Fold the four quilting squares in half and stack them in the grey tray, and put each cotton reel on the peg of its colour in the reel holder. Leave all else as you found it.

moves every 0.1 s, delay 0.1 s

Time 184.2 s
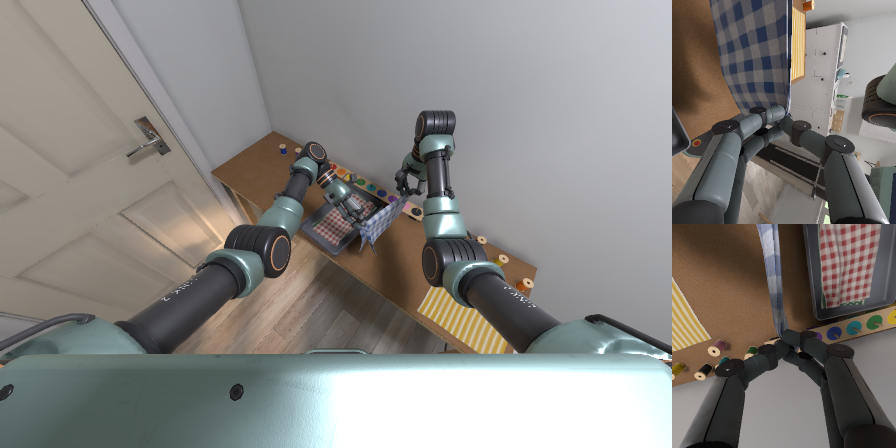C557 R556637371499600502437498577000t500497643i512506645m488504644e558605292 L517637340563553444534416458000t500504642i512493645m488494645e463596296 E500556

B509490535
B505493522
hold
hold
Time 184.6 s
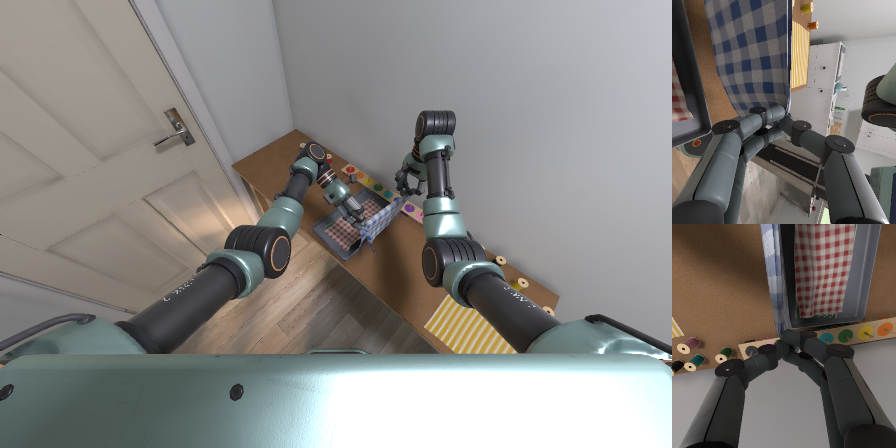C557 R556637371499600502437498577000t500497643i512506645m488504644e557605293 L518637340563553444534416458000t500504642i512493645m488494645e462596295 E500556

hold
hold
hold
hold
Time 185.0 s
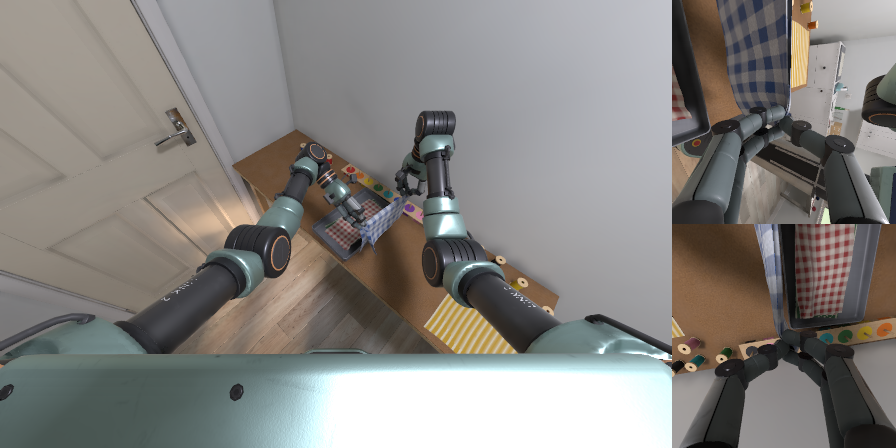C557 R556637371499600503437498577000t500497643i512506645m488504644e557605294 L518637341563553444534416458000t500504642i512493645m488494645e462596296 E500556

hold
hold
hold
hold
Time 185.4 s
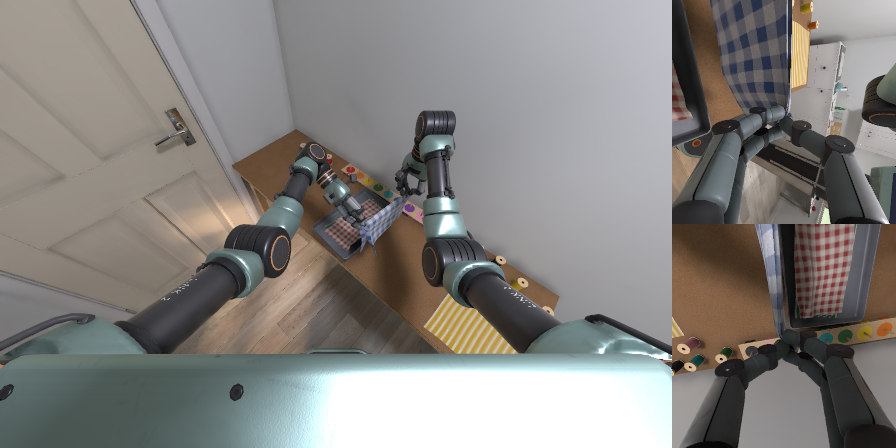C557 R556637371499600503437498577000t500497643i512506645m488504644e557605294 L518637341563553444534416458000t500504642i512493645m488494645e462596296 E500556

hold
hold
hold
hold
